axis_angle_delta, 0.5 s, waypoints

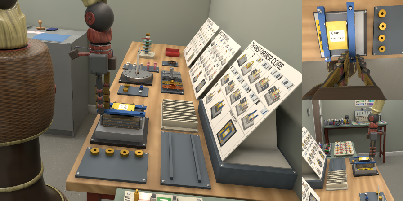R 314 -358 102, 3 -2 -100, -42 -91 0, 17. Base. Camera 113 -1156 498, 39 83 -41, 92 -39 9

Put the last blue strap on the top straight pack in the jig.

position: 0.1 -0.2 -1.4; rotation: 0.60 0.79 0.09 0.1; gripper: 3.2
base: 0.0 0.0 0.0
